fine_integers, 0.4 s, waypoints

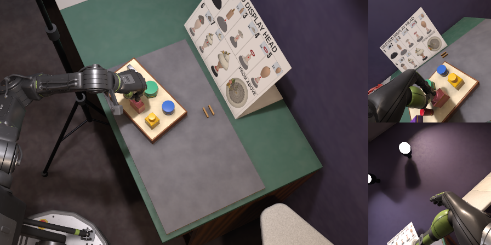R 401 -120 411, 19 98 -3, 94 -18 28, 96, tips 15 -12 123, 21 106 124, 4 106 125, -13 107 122, -28 104 102. L 330 533 128, 1 1 -100, -82 -57 -1, 0, tips 13 -44 123, 22 -47 124, 6 -50 124, -10 -43 56, -22 -42 51. Base. Camera 511 -65 1486, -1 36 -93, 99 12 3
40110,-11963,41102,-12481,-13624,-15285,9600,1494,-1203,12307,2111,10563,12425,395,10632,12533,-1255,10667,12163,-2814,10435,10223,33044,53250,12779,-27813,14449,-34,0,1300,-4374,12291,2229,-4659,12432,598,-5036,12443,-993,-4297,5618,-2214,-4163,5121,0,0,0

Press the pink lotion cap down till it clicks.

40282,-11666,41093,-12494,-13633,-15275,9600,1492,-1200,12307,2112,10562,12425,393,10631,12533,-1256,10666,12164,-2815,10434,10224,34640,52142,14048,-27888,14479,3,0,1668,-5815,11732,2143,-4278,12181,535,-4384,12082,-1003,-4282,5656,-2170,-4183,5143,19,16,3
